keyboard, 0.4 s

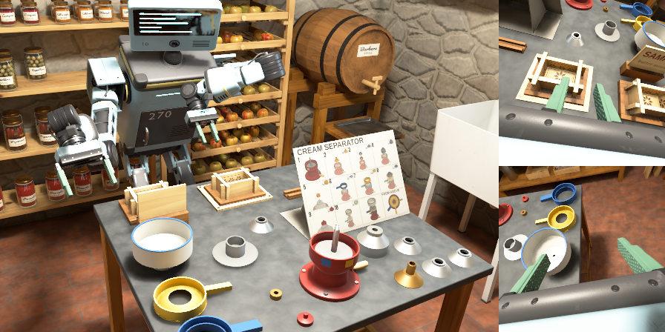R -386 643 1140, 47 65 -60, -79 0 -62, 110. L -107 705 1623, 39 59 -71, -87 0 -48, 40. Base. Camera 892, 2 44 90, 100 -5 0

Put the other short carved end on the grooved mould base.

esc
